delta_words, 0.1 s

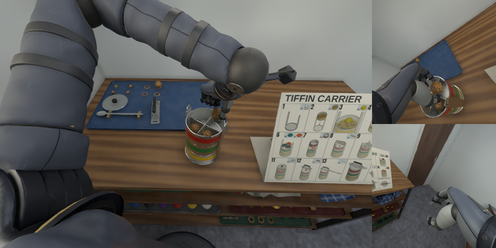R 556 220 -214, 18 94 30, 85 -30 43, 26, tips 15 26 124, 24 67 125, 6 67 125, -10 40 66, -21 39 59. L 96 337 344, 0 100 -1, 15 -1 -99, 21, tips 15 -21 124, 15 -70 126, 7 -45 66, -10 -41 59, -22 -41 54. Head 30 49. Camera 543, 0 75 66, 100 0 0

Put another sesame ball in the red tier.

R right 0 tipaway 0t500500500i500499500m500500501r500500500l500500500 L left 1 down 11 away 2 close 15t500493499i501507499m500500500r500500500l501501501
